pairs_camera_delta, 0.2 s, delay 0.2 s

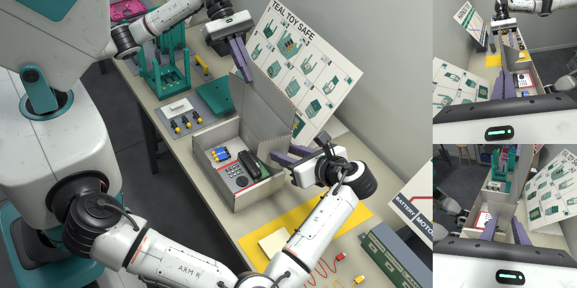R 167 21 1023, -42 -19 89, 86 -39 32, 38. L 88 -174 1061, 41 91 1, -86 39 -32, 2. Base. Camera 1770, 1 -62 -78

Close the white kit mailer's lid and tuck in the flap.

R: position x=-6 y=-17 z=+12 rotation rx=+0.2 ry=+0.0 rz=-0.1 grip=-13 | L: position x=+1 y=+1 z=+0 rotation rx=+0.0 ry=-0.1 rz=-0.3 grip=-2 | base forward=+0 left=+0 turn_left=+0.0
